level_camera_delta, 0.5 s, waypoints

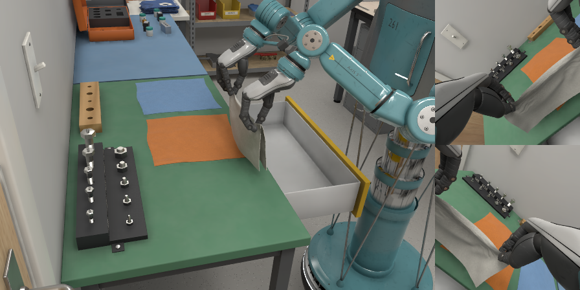R 52 467 1025, -1 100 0, -96 -1 -26, 0, tips 15 36 124, 21 48 125, 4 46 125. L 109 467 842, 0 100 0, 96 0 26, 0, tips 16 -45 124, 21 -58 125, 4 -56 125. Base. Camera 1430, 2 53 85, 100 -4 0

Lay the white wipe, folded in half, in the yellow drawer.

R680521547501501499500t502516494i499489495m501495497 L679521547t501485494i499509497m500503499
